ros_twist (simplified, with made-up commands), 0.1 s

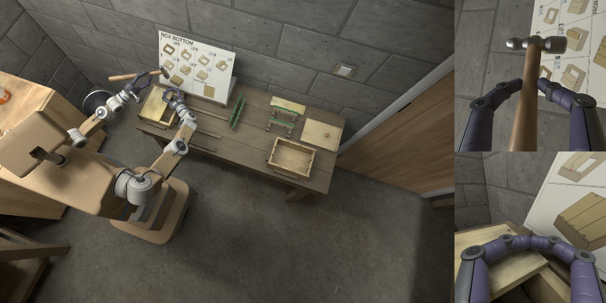R 624 -44 84, 59 81 -2, 81 -59 0, 0, tips 0 -6 130, 0 6 130. L 587 4 250, 82 -51 25, 19 -16 -97, 15, tips 0 16 145, 0 -16 146. Base. Camera -14 -662 1385, 29 12 -95, 35 -94 -1

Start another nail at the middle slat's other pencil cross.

right_twist: {linear: {x: -0.002, y: 0.000, z: 0.007}, angular: {x: 0.00, y: 0.00, z: 0.00}}
right_gripper: {position: 0.000}
right_thumb: {thumb_x: 0.000, thumb_y: 0.000, thumb_z: 0.000}
right_index: {index_x: 0.000, index_y: 0.000, index_z: 0.000}
left_twist: {linear: {x: 0.000, y: 0.000, z: 0.000}, angular: {x: 0.00, y: 0.00, z: 0.00}}
left_gripper: {position: 0.001}
left_thumb: {thumb_x: 0.000, thumb_y: 0.000, thumb_z: 0.000}
left_index: {index_x: 0.000, index_y: 0.000, index_z: 0.000}
cmd_vel: {linear: {x: 0.000, y: 0.000}, angular: {z: 0.00}}
